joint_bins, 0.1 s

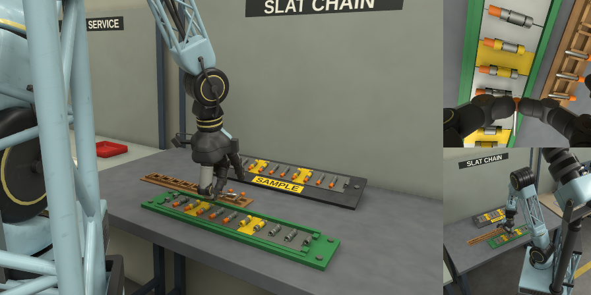R joints 23 19 -27 137 32 17 -44, 395 -350 63, 14 -14 -98, 83 -52 19, 2, tips 0 -14 158, 30 96 176, 0 11 160, -30 100 174. Torso joints 504. Camera -375 -205 394, 95 -19 -26, -19 -98 2

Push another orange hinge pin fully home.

135 127 131 130 136 130 98 0 128 128 128 128 128 128 128 128 128 128 128 128 128
